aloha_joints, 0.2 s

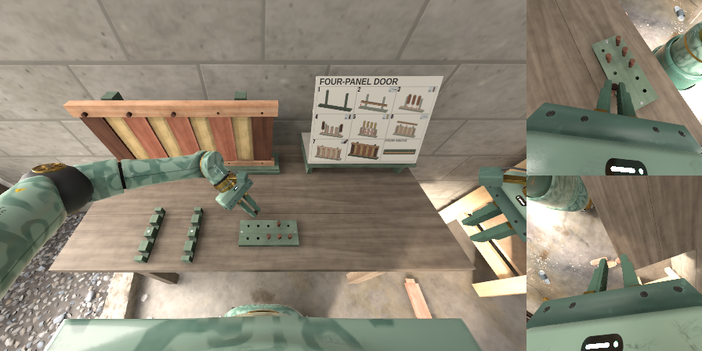R joints 114 104 -104 132 -130 116 -89, 286 -438 248, 0 0 -100, 98 -19 0, 24. L joints 73 29 -97 83 -78 64 -111, 416 28 76, -34 -62 -71, -81 58 -12, 11. Torso joints 336. Base. Head 0 51. Camera 143 0 605, 62 0 -78, 0 -100 0
[1.276, 0.510, -1.700, 1.446, -1.368, 1.113, -1.945, 0.10, 1.993, 1.817, -1.820, 2.312, -2.266, 2.021, -1.553, 0.22, 0.336, 0.000, 0.000, 0.000, -0.001, 0.898]

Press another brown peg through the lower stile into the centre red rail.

[1.331, 0.547, -1.744, 1.477, -1.458, 1.099, -1.979, 0.00, 1.993, 1.817, -1.819, 2.312, -2.267, 2.021, -1.553, 0.22, 0.336, 0.000, 0.000, -0.001, -0.004, 0.896]
